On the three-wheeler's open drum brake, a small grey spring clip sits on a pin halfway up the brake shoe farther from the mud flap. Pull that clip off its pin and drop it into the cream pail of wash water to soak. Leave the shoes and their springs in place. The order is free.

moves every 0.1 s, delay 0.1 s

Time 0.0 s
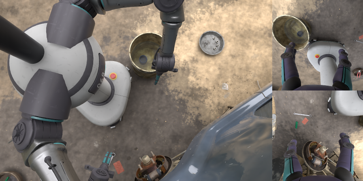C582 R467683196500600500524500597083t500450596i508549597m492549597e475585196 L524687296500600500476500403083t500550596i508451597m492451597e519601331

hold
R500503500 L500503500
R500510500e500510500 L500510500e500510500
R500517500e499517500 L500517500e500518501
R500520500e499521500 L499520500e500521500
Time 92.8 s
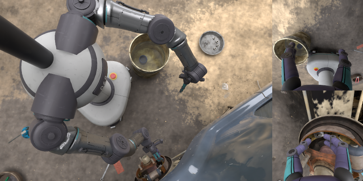C582 R529724194558543431508412452026t500481596i508518597m492518597e478656219 L555698288500600500476500403083t500550596i508451597m492451597e518628318

R500498501494497500500t500499500i500502500m500502500
R500497500495497500500t500495500i500505500m500505500
R500497501496497501500t500498500i500501500m500501500
R500497501496498501500t500495500i500504500m500504500
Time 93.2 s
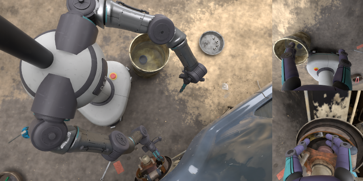C582 R528723195561536430511408462033t500478596i508522596m492522597e478657221 L555698288500600500476500403083t500550596i508451597m492451597e518628318

R500497500496498500500t500498500i500502500m500502500
R500497500495498500500t500496500i500505500m500505500
R500497500495498501500t500499500i500502500m500502500
R500497501496498501500t500496500i500504500m500504500
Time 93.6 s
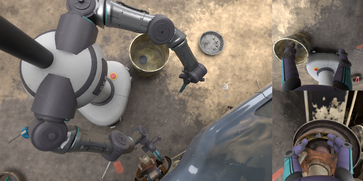C582 R529722195563532429513406469040t500474596i508525597m492525597e478658221 L555698288500600500476500403083t500550596i508451597m492451597e518628318

R501497501496498501500t500498500i500501500m500501500
R501497500495498500500t500495500i500505500m500505500
R500497500495498500500t500499500i500502500m500502500
R501497501496498501500t500496500i500504500m500505500
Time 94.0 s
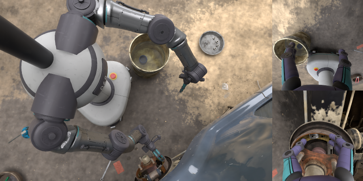C582 R529720196565529429515404475045t500471596i508528597m492528597e478658222 L555698288500600500476500403083t500550596i508451597m492451597e518628318

R501497501496498501500t500499500i500501500m500501500
R501497500495498500500t500495500i500505500m500504500
R501497500495498500500t500499500i500501500m500501500
R502497499t500496500i500504500m500504500
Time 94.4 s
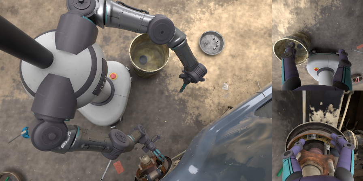C582 R529719196567524430517403483053t500468596i508531597m492532597e478658222 L555698288500600500476500403083t500550596i508451597m492451597e518628318

R502497497t500499500i500501500m500501500
R502497497t500496500i500504500m500504500
R502497497t500493500i500507500m500507500
R502497497t500490500i500510500m500510500
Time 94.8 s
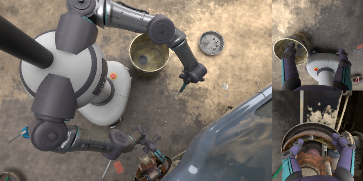C582 R530718195568522430517403485058t500465596i508534597m492534597e478658222 L555698288500600500476500403083t500550596i508451597m492451597e518628318

R502498496t500489500i500511500m500511500
R503499495t500491500i500509500m500509500
R503500495
hold
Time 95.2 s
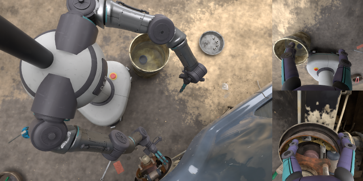C582 R531717193567522430517403485083t500452596i508547597m492547597e478658221 L555698288500600500476500403083t500550596i508451597m492451597e518628318

hold
hold
hold
hold
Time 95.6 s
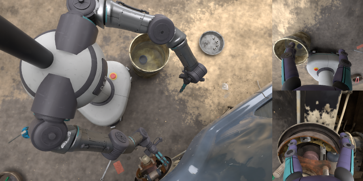C582 R532717193567522430517403485083t500450596i508549597m492549597e478658222 L555698288500600500476500403083t500550596i508451597m492451597e518628318

hold
hold
hold
hold
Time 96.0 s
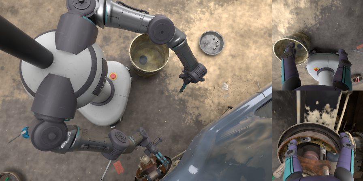C582 R532717193567522430517403485083t500450596i508549597m492549597e478658222 L555698288500600500476500403083t500550596i508451597m492451597e518628318

hold
hold
R501500497
R503501494501500501500
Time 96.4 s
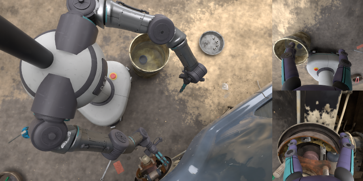C582 R532717193567522430517403485083t500450596i508549597m492549597e478658222 L555698288500600500476500403083t500550596i508451597m492451597e518628318

R504501494
R503500495
R502500496
R502500497
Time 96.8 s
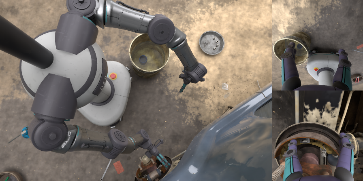C582 R533718190567524430518403484083t500450596i508549597m492549597e477659222 L555698288500600500476500403083t500550596i508451597m492451597e518628318

R502500498
R501499498
hold
R501499499
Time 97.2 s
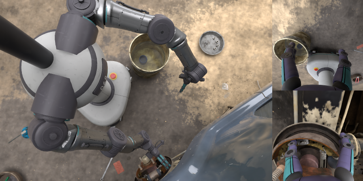C582 R534718189567524430518403484083t500450596i508549597m492549597e476660223 L555698288500600500476500403083t500550596i508451597m492451597e518628318

hold
R500499500
hold
R500499500
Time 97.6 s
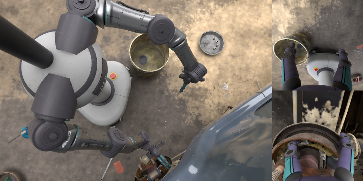C582 R534718189567524430518403484083t500450596i508549597m492549597e476660223 L555698288500600500476500403083t500550596i508451597m492451597e518628318

Rt500501500
hold
R500499500
hold
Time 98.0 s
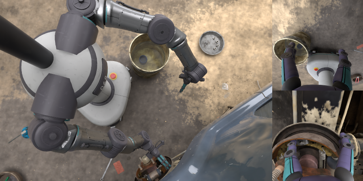C582 R534717189567524430518403484083t500450596i508549597m492549597e476660223 L555698288500600500476500403083t500550596i508451597m492451597e518628318

hold
R500500500499500499500
R501499500
hold
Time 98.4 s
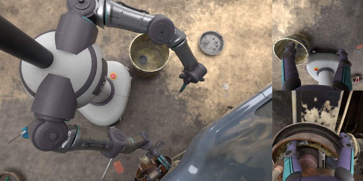C582 R534717189567523430517403485083t500450596i508549597m492549597e476660223 L555698288500600500476500403083t500550596i508451597m492451597e518628318

R500499500
hold
R500499501
R499499501
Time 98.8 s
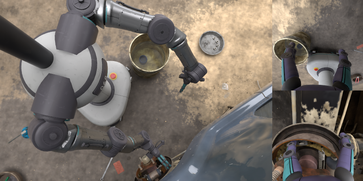C582 R534717189567522430517403485083t500450596i508549597m492549597e476660224 L555698288500600500476500403083t500550596i508451597m492451597e518628318

R499499501
hold
R499499501
R499499502
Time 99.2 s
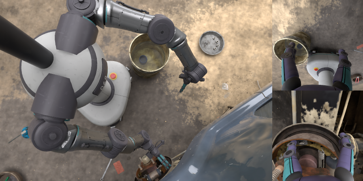C582 R534717189567522430517403485083t500450596i508549597m492549597e477659223 L555698288500600500476500403083t500550596i508451597m492451597e518628318

hold
hold
hold
hold
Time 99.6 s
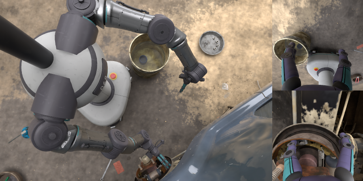C582 R534717190567522430517403485083t500450596i508549597m492549597e477659222 L555698288500600500476500403083t500550596i508451597m492451597e518628318

hold
hold
hold
R498500501
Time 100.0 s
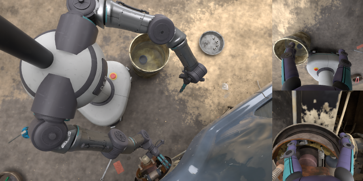C582 R534717190567522430517403485083t500450596i508549597m492549597e477659222 L555698288500600500476500403083t500550596i508451597m492451597e518628318

R496499502500502500500
R495497501499505501500
R495494499498508501500
R496493497498509500500
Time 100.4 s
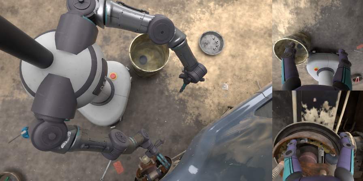C582 R532716190565522427517403485083t500450596i508549597m492549597e478658222 L555698288500600500476500403083t500550596i508451597m492451597e518628318

R497493495498508499500
R498495495498505500500
R500497496499503500500
R501498496
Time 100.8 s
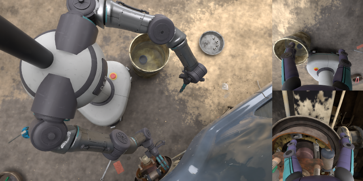C582 R531714189557520420515402486083t500450596i508549597m492549597e479657222 L555698288500600500476500403083t500550596i508451597m492451597e518628318

R501499498
R502499499
R502500500
hold
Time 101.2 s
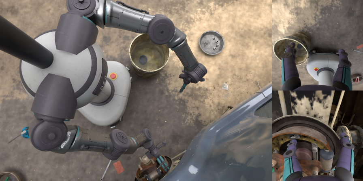C582 R531713187555520419515402486083t500450596i508549597m492549597e479657222 L555698288500600500476500403083t500550596i508451597m492451597e518628318

R501500501
R502500501
hold
R501499501
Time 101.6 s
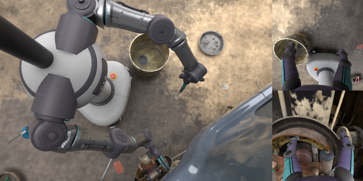C582 R532713188555520419515402486083t500450596i508549597m492549597e478658223 L555698288500600500476500403083t500550596i508451597m492451597e518628318

hold
hold
Rt500499500
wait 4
R500499502t500501501
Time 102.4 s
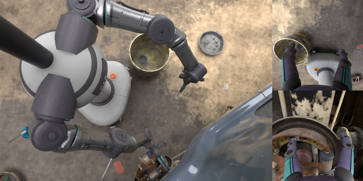C582 R532713188555520419516402487083t500449596i508549597m492549597e479658223 L555698288500600500476500403083t500550596i508451597m492451597e518628318

hold
hold
hold
R501499502t500501500
hold
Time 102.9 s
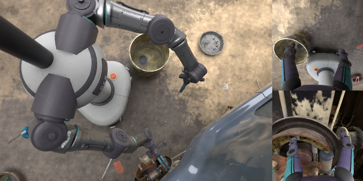C582 R532713188555520419516402487083t500450596i508549597m492549597e479657223 L555698288500600500476500403083t500550596i508451597m492451597e518628318

Rt500501499
hold
hold
R500499500500499499500t500502500
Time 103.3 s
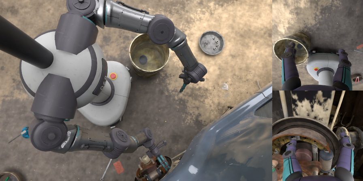C582 R532713188555520419516402487083t500450595i508549597m492549597e479657223 L555698288500600500476500403083t500550596i508451597m492451597e518628318

R498499498500497498500
R499499497501496498500
R499499497501497499500t500500501e498498491
R500500499500498500500e497500494
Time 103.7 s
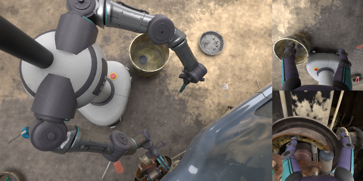C582 R532713188559520421515402487083t500451595i508549597m492549597e479656221 L555698288500600500476500403083t500550596i508451597m492451597e518628318

R501500500t500499501e499501499
hold
R501499501
R500499502
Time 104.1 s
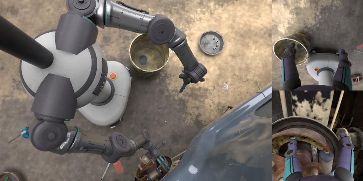C582 R532713188560520422515402487083t500450596i508549597m492549597e478656219 L555698288500600500476500403083t500550596i508451597m492451597e518628318

R499499502
Rt500501500
R500500501
hold
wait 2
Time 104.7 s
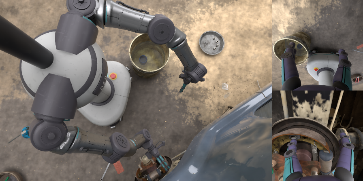C582 R532713188560520422515402487083t500450596i508549597m492549597e479656219 L555698288500600500476500403083t500550596i508451597m492451597e518628318

R499500499500499499500
R498500498500498499500
R499500498
R501500497
R501500499
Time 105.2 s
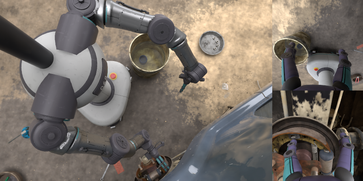C582 R531713188561519423515402487083t500450596i508549597m492549597e478656219 L555698288500600500476500403083t500550596i508451597m492451597e518628318

R501500501
R502499501
hold
R501499501
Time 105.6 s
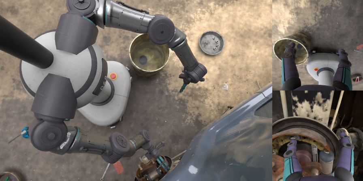C582 R532713187561519423515402487083t500450596i508549597m492549597e478656219 L555698288500600500476500403083t500550596i508451597m492451597e518628318

hold
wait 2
R500499501
R500499502
hold
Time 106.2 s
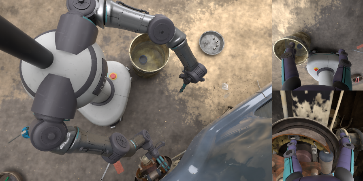C582 R532713188561519423515402488083t500450596i508549597m492549597e478656219 L555698288500600500476500403083t500550596i508451597m492451597e518628318

hold
hold
R501500501
hold
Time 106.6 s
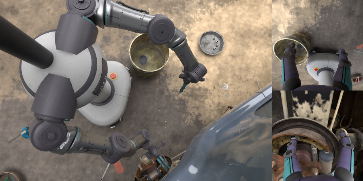C582 R532713188561519423515402488083t500450596i508549597m492549597e479656219 L555698288500600500476500403083t500550596i508451597m492451597e518628318

hold
R500499500
hold
hold
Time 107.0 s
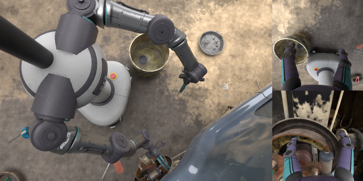C582 R532713188561519423515402487083t500449596i508549597m492549597e479656219 L555698288500600500476500403083t500550596i508451597m492451597e518628318

R499500501500501500500t500502501
R497500501500502500500
R497502502501502500500
R498504503
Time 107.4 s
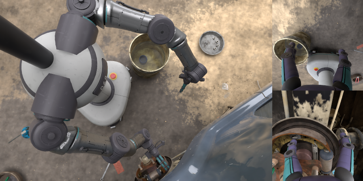C582 R531713189560520423515402487083t500450596i508549597m492549597e479656219 L555698288500600500476500403083t500550596i508451597m492451597e518628318

R500505504501499501500t500499500
R502505503502496501500
R503506502502494500500
R504506501501493499500
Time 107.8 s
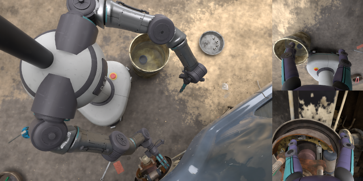C582 R532715190562522425516402485083t500450596i508549597m492549597e478657220 L555698288500600500476500403083t500550596i508451597m492451597e518628318

R505503500500494500500
R504500499500497500500
R502500498
R502500498
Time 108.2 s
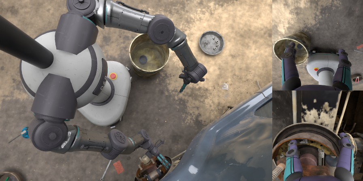C582 R534717190567522429517402486083t500450596i508549597m492549597e477659222 L555698288500600500476500403083t500550596i508451597m492451597e518628318

hold
R501499499
hold
R500499499
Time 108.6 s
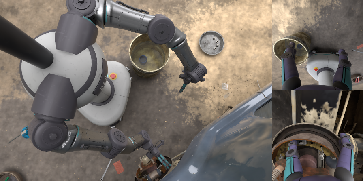C582 R534717189567522429517402486083t500450596i508549597m492549597e476660223 L555698288500600500476500403083t500550596i508451597m492451597e518628318

hold
R500500499
hold
Rt500501500
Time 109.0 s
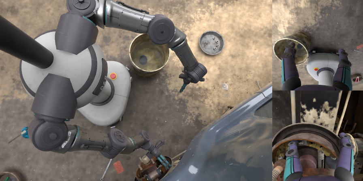C582 R534717189567522429517402486083t500449596i508549597m492549597e476660222 L555698288500600500476500403083t500550596i508451597m492451597e518628318

hold
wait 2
Rt500501500
R500499500500499500500
R501498500
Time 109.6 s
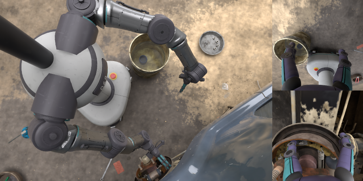C582 R534717189567522429517402486083t500450596i508549597m492549597e476660223 L555698288500600500476500403083t500550596i508451597m492451597e518628318

R501497499501500500500
hold
R500498500
hold
